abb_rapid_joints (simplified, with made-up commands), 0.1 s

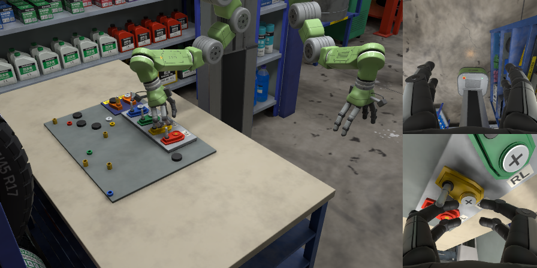R joints 78 -37 83 60 129 155 -99, 203 -480 53, 20 24 -95, -76 65 0, 34, tips 18 -25 130, 18 25 130, -18 25 130, -18 -24 130. L joints -15 35 10 67 120 148 -135, 601 57 76, 0 0 -100, 0 -100 0, 126, tips 18 74 147, 18 -74 147, -18 -74 147, -18 74 147. Torso joints 747. Base. Camera 1335 -1005 826, -72 42 -55, 51 86 -1
T_ROB_R: MoveAbsJ [78.4,-37.3,82.6,59.9,129.4,155.5,-99.0], v10, fine, tool0;
T_ROB_R: g_MoveTo 33.6;
T_ROB_R: Set_thumb [18.4,-24.9,130.2];
T_ROB_R: Set_index [18.4,24.6,130.3];
T_ROB_R: Set_middle [-18.4,24.5,130.1];
T_ROB_R: Set_ring [-18.4,-24.3,130.3];
T_ROB_L: MoveAbsJ [-15.0,35.4,10.1,67.3,119.8,148.1,-135.2], v10, fine, tool0;
T_ROB_L: g_MoveTo 126.1;
T_ROB_L: Set_thumb [18.4,74.0,146.6];
T_ROB_L: Set_index [18.4,-74.1,146.5];
T_ROB_L: Set_middle [-18.4,-74.1,146.5];
T_ROB_L: Set_ring [-18.4,74.1,146.5];
Set_torso [747.2];
Set_base [0.0,0.0,0.0];

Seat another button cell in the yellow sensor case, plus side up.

T_ROB_R: MoveAbsJ [78.9,-36.6,84.4,57.7,128.5,156.5,-100.3], v100, fine, tool0;
T_ROB_R: g_MoveTo 14.4;
T_ROB_R: Set_thumb [18.4,-12.9,130.2];
T_ROB_R: Set_index [18.4,13.6,130.3];
T_ROB_R: Set_middle [-18.4,13.5,130.1];
T_ROB_R: Set_ring [-18.4,-12.3,130.3];
Set_base [0.0,0.1,0.0];
